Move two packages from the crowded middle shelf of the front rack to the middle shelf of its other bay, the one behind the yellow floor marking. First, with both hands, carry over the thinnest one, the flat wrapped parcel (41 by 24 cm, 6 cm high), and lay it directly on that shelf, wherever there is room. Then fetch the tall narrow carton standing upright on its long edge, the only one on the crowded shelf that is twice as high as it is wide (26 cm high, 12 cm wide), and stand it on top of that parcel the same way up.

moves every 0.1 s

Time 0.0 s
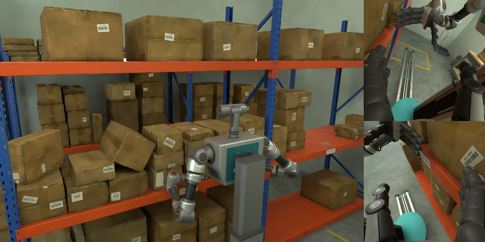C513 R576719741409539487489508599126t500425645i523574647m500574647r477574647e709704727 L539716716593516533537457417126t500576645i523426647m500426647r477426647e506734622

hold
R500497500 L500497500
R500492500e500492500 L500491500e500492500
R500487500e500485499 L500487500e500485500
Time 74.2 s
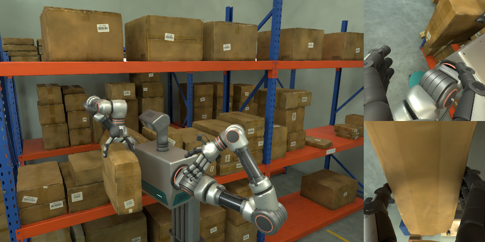C513 R422616572497600492589506545118t500433646i523569647m500568647r477567647e372567641 L510608515421561511495475597116t500568645i523434647m500434647r477434647e585644475

B496500489
B494501483
B492502478
B490502472
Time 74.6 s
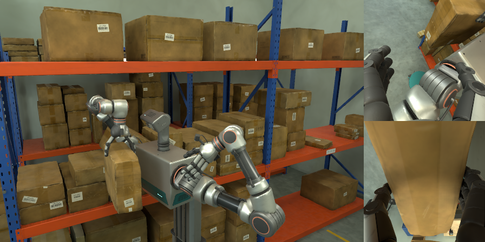C513 R423616575497600492591506542118t500433646i523569647m500568647r477567647e376567648 L508608514422561515498475597116t500568645i523434647m500434647r477434647e581644472

B488502466
B485502461
B483501457
B480501452
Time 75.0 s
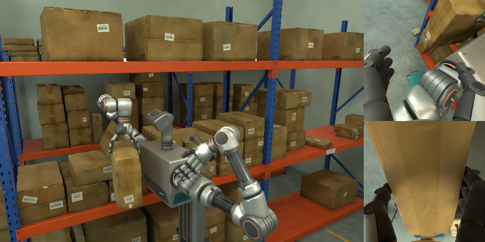C513 R427616587496600492595506530118t500433646i523569647m500568647r477567647e388567664 L504608516424561524510475596116t500568645i523434647m500434647r477434647e571644465

R501496503 B477501447
B474500442
B471499438
B468497435
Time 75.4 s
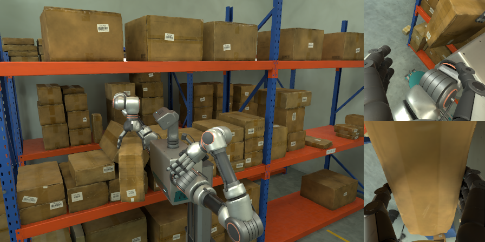C513 R434616605494600493599506513118t500433646i523569647m500568647r477567647e410567687 L498608521430561537527475593116t500568645i523434647m500434647r477434647e556644459

B466495431
B464493428
B461491425
B459488422
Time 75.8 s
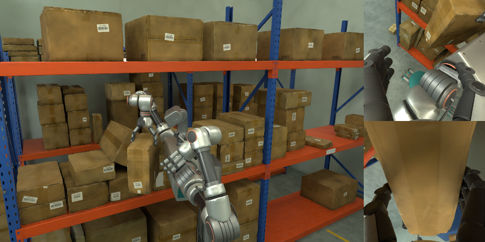C513 R449616627493600495599506492118t500433646i523569647m500568647r477567647e443567713 L493608532439561551546475585116t500568645i523434647m500434647r477434647e537644459

B458484420
B458481419
B457478417
B458475416
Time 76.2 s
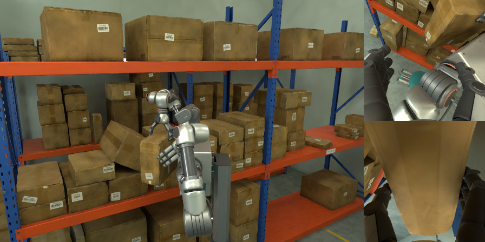C513 R472616654492600496594506467118t500433646i523569647m500568647r477567647e487567739 L491608551454561565566475571116t500568645i523434647m500434647r477434647e515644469

Ri500494502r500474504 B459472415
B461469415
B463466415
B465464415
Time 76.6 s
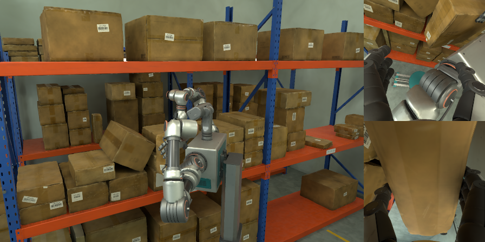C513 R496616677491600498584507447118t500433646i523569647m500568647r477567647e536567758 L492608572470561574580475554116t500568645i523434647m500434647r477434647e494644491

B468463416
B472462418
B476462419
B479462421
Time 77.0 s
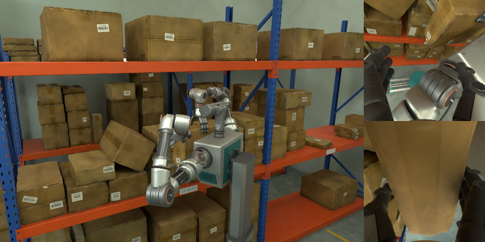C513 R531616703491600501566507425118t500433646i523569647m500568647r477567647e585567769 L497608604492561579592475529116t500568645i523434647m500434647r477434647e477644521

B482463424
B485465427
B488466429
B491468432
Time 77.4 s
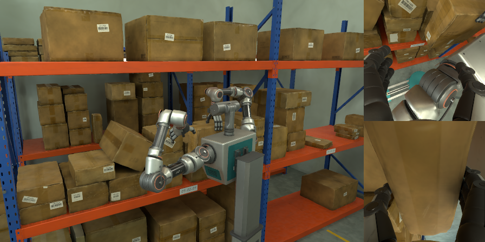C513 R560616720492600503547506412118t500433646i523569647m500568647r477567647e627567772 L504608631510561579596475508116t500568645i523434647m500434647r477434647e466644554

B493471437
B495474441
B497476445
B499479449
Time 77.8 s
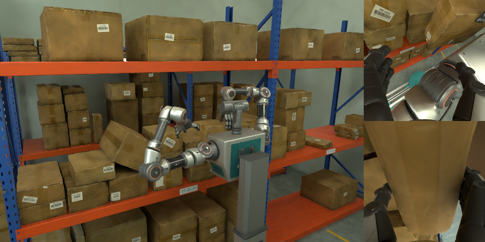C513 R580616729492600504532506406118t500433646i523569647m500568647r477567647e658567768 L511608650522561576596475492116t500568645i523434647m500434647r477434647e460644584

B500481454
B500484459
B500486464
B500489470
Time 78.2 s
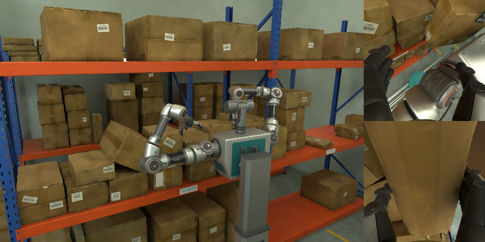C513 R596616734493600505519506402118t500433646i523569647m500568647r477567647e678567763 L516608666533561572594475479116t500568645i523434647m500434647r477434647e457644606

B501491475
B501493481
B500495486
B501498492
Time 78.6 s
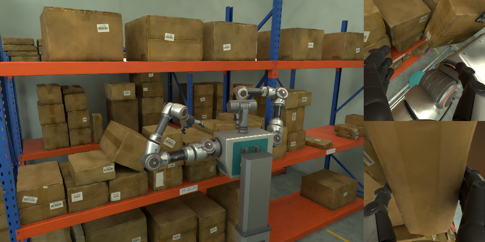C513 R604616736493600506512506401118t500433646i523569647m500568647r477567647e687567760 L520608674538561570593475472116t500568645i523434647m500434647r477434647e457644617

B501499497
B500497499
B501493499
B502488499
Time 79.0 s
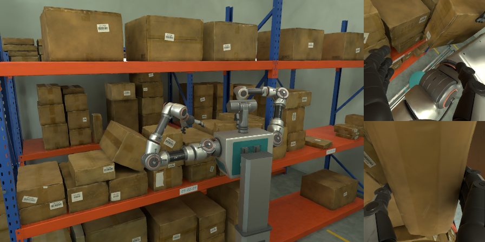C513 R605616737494600506511507401118t500433646i523569647m500568647r477567647e688567760 L520608675539561570592475471116t500568645i523434647m500434647r477434647e458644619

B502483498
B503478497
B505474496
B505470496
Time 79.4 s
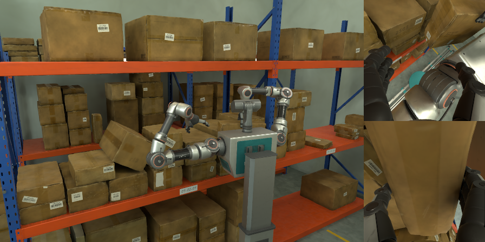C513 R613616740493600506511507401118t500433646i523569647m500568647r477567647e697567764 L528608679539561569592475470116t500568645i523434647m500434647r477434647e465644625

B505466495
B507462495
B508458494
B508455494
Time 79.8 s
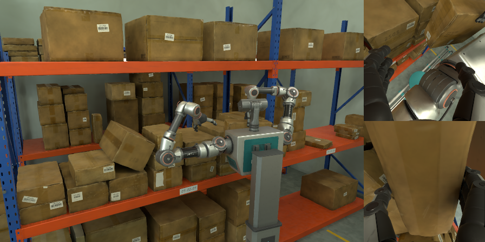C513 R629616750494600506509507401118t500433646i523569647m500568647r477567647e713567771 L543608690540560569592475469116t500568645i523434647m500434647r477434647e479644635

B509451493
B510448493
B511445493
R501495499 B511442492
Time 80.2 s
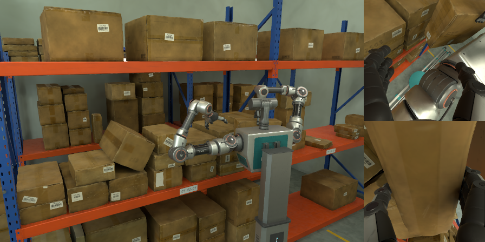C513 R651616761494600506507506400118t500433646i523569647m500568647r477567647e735567781 L564608703542561568591475467116t500568645i523434647m500434647r477434647e498644650

B512439491
B514437491
B515434491
B515432491
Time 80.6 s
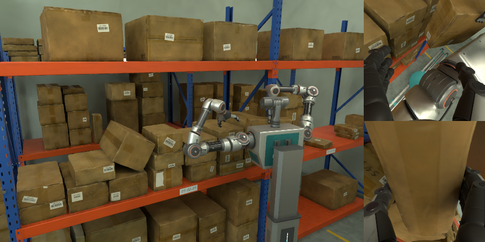C513 R674616773494600506504507400118t500433646i523569647m500568647r477567647e762567793 L585608717543561567590475465116t500568645i523434647m500434647r477434647e521644668

B516431491
Ri500495501r500473503 B517431491
B518430490
B518428490
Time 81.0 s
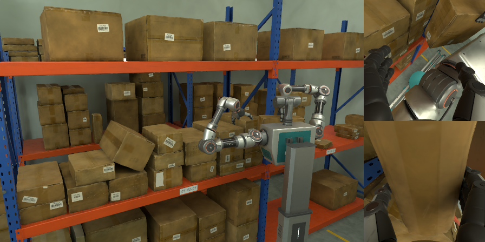C513 R707616791494600506501507400118t500433646i523569647m500568647r477567647e791567806 L616608738545561565589475462116t500568645i523434647m500434647r477434647e547644688

B519428490
B520428490
B520428490
B521429490
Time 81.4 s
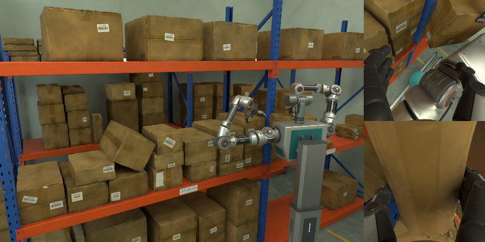C513 R738616807494600507498506400118t500433646i523569647m500568647r477567647e822567819 L645608757547561564588475459116t500568645i523434647m500434647r477434647e575644709

B521430490
B521430490
B522432490
B522434491
